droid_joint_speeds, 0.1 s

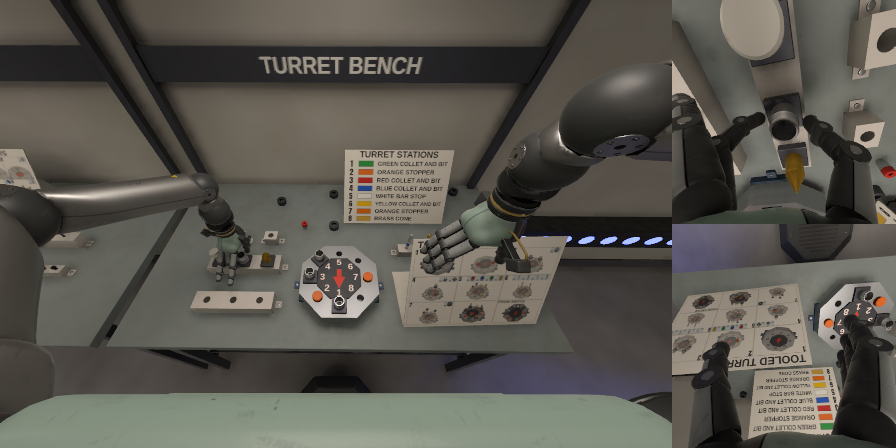R joints 141 56 -123 138 -77 25 77, 372 -263 354, 0 0 -100, 0 100 0, 126, tips 0 -75 145, 23 74 147, 0 74 147, -23 74 147. L joints 86 46 -114 85 -64 0 -66, 546 329 75, -1 1 -100, 96 -27 -1, 43, tips 0 31 145, 23 -99 133, 0 -30 147, -23 -101 131. Torso joints 849. Base. Head 0 50. Camera 132 0 751, 64 0 -77, 0 -100 0

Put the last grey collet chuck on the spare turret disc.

[0.00, 0.00, 0.00, 0.00, 0.00, 0.00, 0.00, 0.00, 0.000, 0.000, 0.000, 0.000, 0.000, 0.000, 0.000, 0.000, 0.000, 0.000, 0.000, 0.000, -0.01, 0.00, 0.00, -0.01, 0.01, 0.00, -0.01, 0.68, 0.000, -0.024, -0.007, 0.000, 0.000, 0.000, 0.000, 0.023, -0.001, 0.000, 0.000, 0.000, 0.000, 0.000, 0.000, 0.00, 0.00, 0.00]
